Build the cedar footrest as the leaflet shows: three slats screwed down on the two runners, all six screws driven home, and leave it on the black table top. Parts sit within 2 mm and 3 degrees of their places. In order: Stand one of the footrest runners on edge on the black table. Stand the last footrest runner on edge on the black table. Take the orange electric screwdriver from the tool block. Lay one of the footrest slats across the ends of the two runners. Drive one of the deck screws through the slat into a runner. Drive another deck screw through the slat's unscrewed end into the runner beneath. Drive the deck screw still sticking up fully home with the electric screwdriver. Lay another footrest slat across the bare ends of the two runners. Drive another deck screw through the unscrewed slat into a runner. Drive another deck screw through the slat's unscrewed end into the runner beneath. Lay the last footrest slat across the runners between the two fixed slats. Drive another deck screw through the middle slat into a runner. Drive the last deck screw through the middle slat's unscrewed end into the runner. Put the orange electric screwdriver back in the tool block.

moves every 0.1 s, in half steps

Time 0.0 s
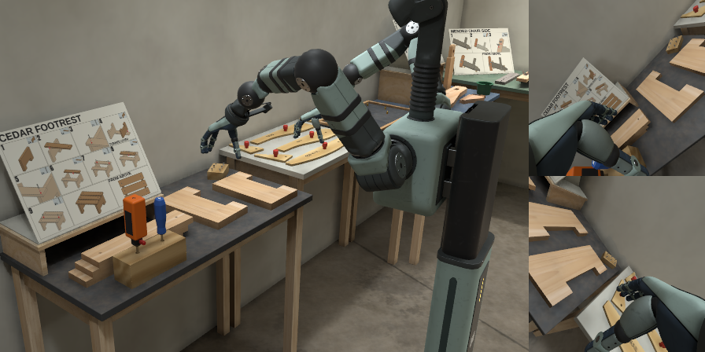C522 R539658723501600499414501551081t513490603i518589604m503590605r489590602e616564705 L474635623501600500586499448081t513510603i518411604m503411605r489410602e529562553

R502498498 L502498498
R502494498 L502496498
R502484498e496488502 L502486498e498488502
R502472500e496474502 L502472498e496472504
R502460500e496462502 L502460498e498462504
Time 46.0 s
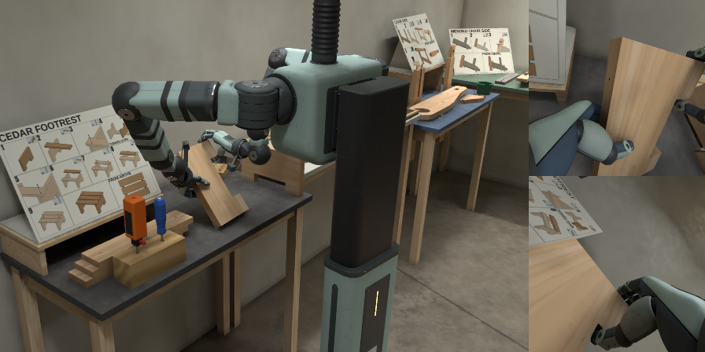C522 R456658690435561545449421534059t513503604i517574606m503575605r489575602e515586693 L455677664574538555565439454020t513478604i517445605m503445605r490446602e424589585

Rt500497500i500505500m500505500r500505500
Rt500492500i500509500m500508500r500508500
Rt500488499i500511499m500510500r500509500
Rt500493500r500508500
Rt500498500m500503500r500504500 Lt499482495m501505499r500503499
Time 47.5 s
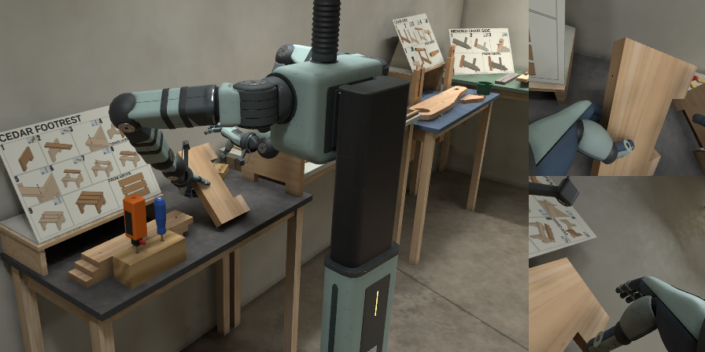C522 R463652686436562545449422535080t513493604i517585605m503586605r489585602e521584699 L455677664574538555565439455020t514477604i517444606m503445606r490447602e423594578

Le501530466
Le503530470
R506496502500500498500 Le505530474
R516492513502504492500 L502488494
R525486527503508484500 L502478488
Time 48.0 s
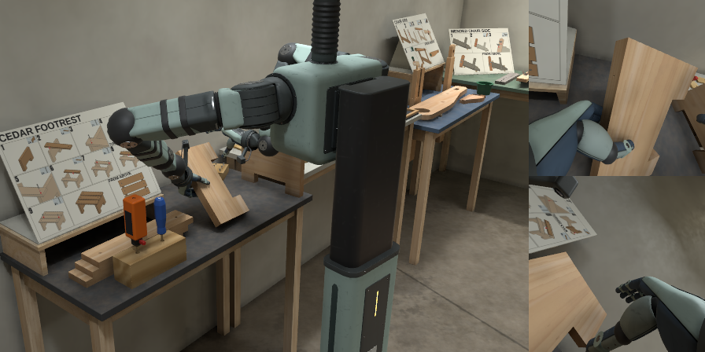C522 R464651687438563547447423535080t513493604i517585605m503586605r489585602e523584700 L455676663574539555565439455020t514477604i517444606m503445606r490447602e424601570

R528488545503512476500 L504466486498502502500t497483495
R526492563503514472500 L504458486494506500500
R523494573501516470500 L502460492488512500500
R521496579499516468500 L502472498480518501500
R521498583495516468500 L502478504474520501500t501482494r500503499
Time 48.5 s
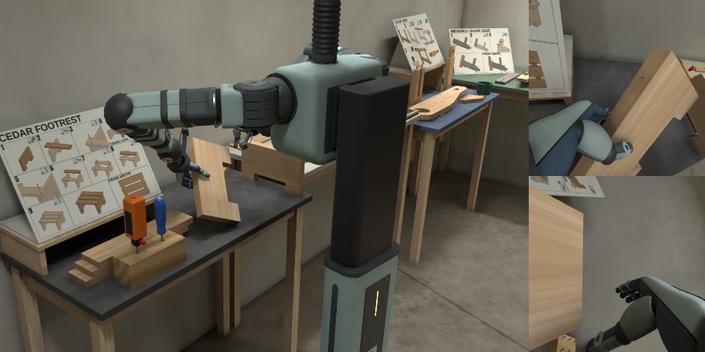C522 R471650707467577554432441543080t513493604i517585605m503586605r489586602e543584713 L456668660579545541561434456020t510478604i517445605m503445606r490446602e423592570

R523496585493516470500 L502480506472522501500
R527496589489514470500 L504480506472524501500t503481494
R533496587485512473500e566556506 L504482506472524501500
R555494574479510477500 L502482506472522501500
R574494553475506483500 L502482506472522499500
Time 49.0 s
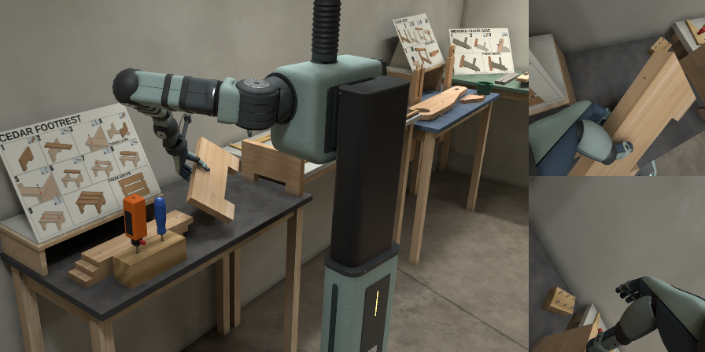C522 R483651729494590543425467558080t513493604i517585605m503586605r489586602e565599718 L456664661584553510553424463020t511478604i517445605m503445606r489446602e424581586

R591498539473504485500 L504482504472524499500
R597500531470502487500 L506482504472524501500
R599502529468498491500 L506484504472524503500
R599502527468494495500 L504484506472524503500
R595502527468492499500 L504482506476524503500t503482494r500503499
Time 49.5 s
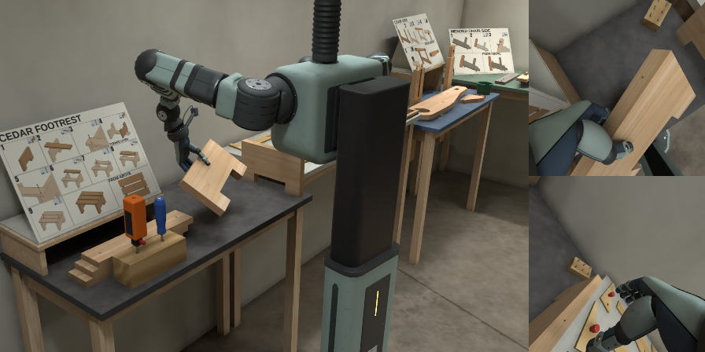C522 R509652737503599516422492563080t513493604i517585605m503586605r489586602e592593716 L457660662582553477547416473020t511478604i517445605m503445606r489446602e433574607

R589502525470490503500 L504482504480526505500
R567500516476490503500 L504482502484526509500
R544498510484492503500 L504482502488526512500
R518498503492496502500 L504482502492528514500
R504500498 L504484500495530516500
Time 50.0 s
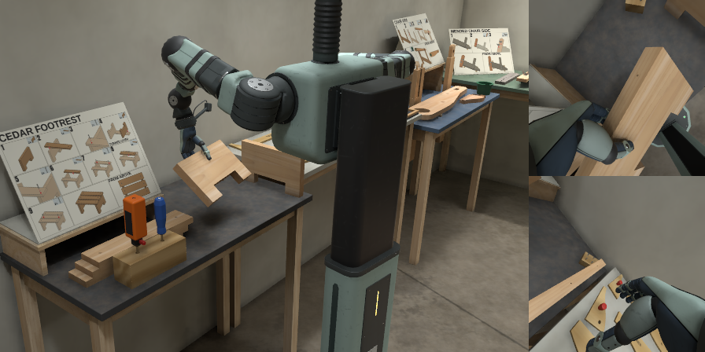C522 R522652741500600500418500558080t513493604i517585605m503586605r489586602e608589710 L457656663568556453549417472020t513478604i517445606m503445606r489446602e447568622

L504482500499530518500
L506482500501532518500e533482521
L508482500501532518500e533482519
L508482500501532518500
L506482500501532518500
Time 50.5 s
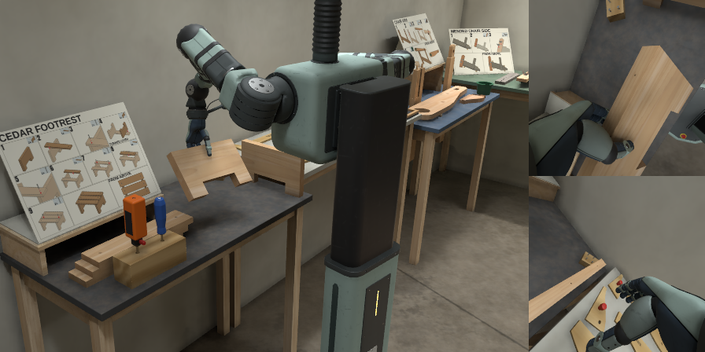C522 R522653741500600500418500558080t513493604i517585605m503586605r489586602e608589710 L458652664537567436552427455020t513477604i517444606m503445606r489447602e456561627

L506482500503530518500
L506482500503530520500
L508482498501532520500
L508482498501532518500
L508482500501530518500
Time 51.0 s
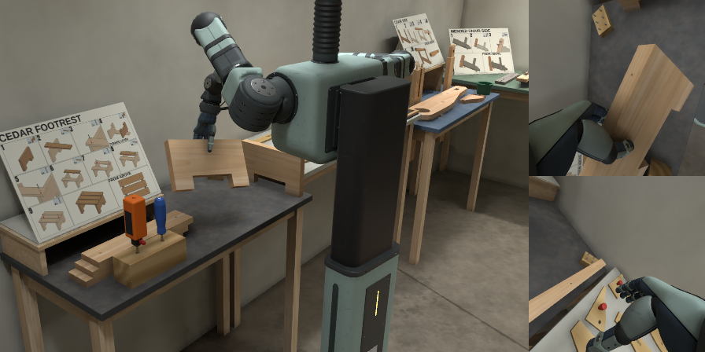C522 R522653741500600500419500558080t513493604i517585605m503586605r489586602e608589710 L459649664504572431548438438020t513477604i517444606m503445606r489447602e465554629

L508484500503530516500
L508486498505532516500
L508486500508532514500e510486496
L510488500510532510500
L510490502512532508500
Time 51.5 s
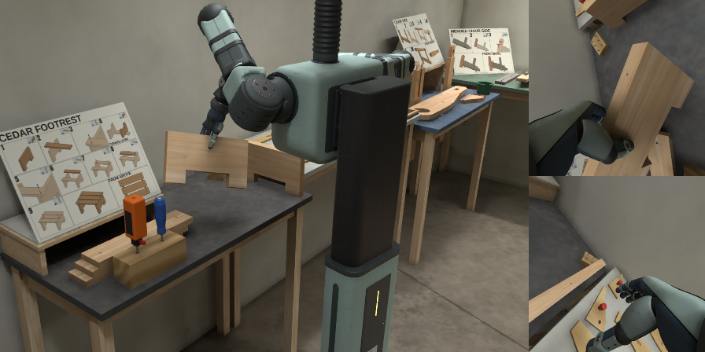C522 R522653741500600500419500558080t513493604i517585605m503586605r489586602e608589710 L460646665475576440534449421020t513477604i517444606m503445606r489447602e470548628

L510492502512532506500
L512494502514532504500
L512496502516532503500
L512496502516532503500
L510494502516530503500
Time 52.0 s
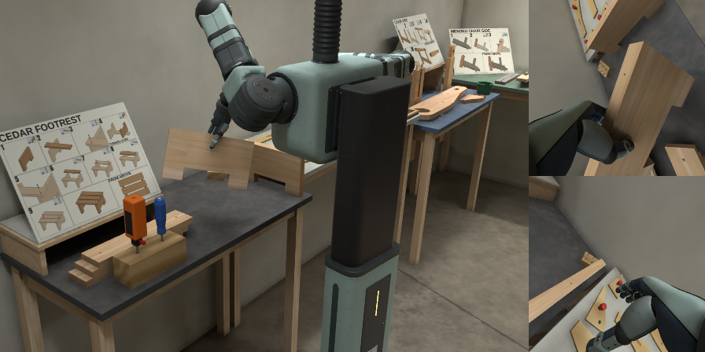C522 R522653741500600500419500558080t513493604i517585605m503586605r489586602e608589710 L462646668456582462509462408020t514477604i517444606m503445606r489447602e469543624

L506494500510518500500
Lt499483495i500513496r500501500
L502498498
hold
hold
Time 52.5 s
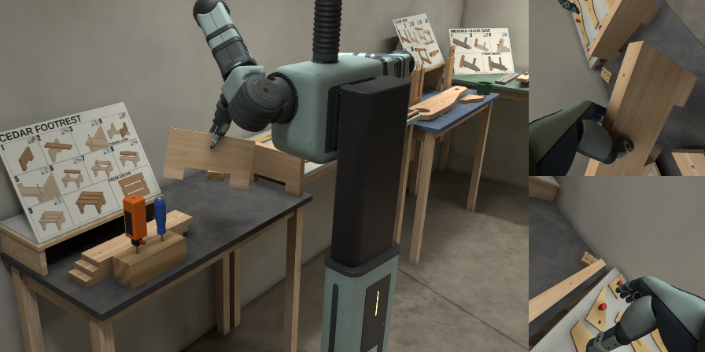C522 R522653741500600500419500558080t513493604i517585605m503586605r489586602e608589710 L463646668455583467504465406020t513478604i518445606m503445606r489446602e468542623

hold
R500496494 L498496496
R498498494 L498496494
L498496494
hold
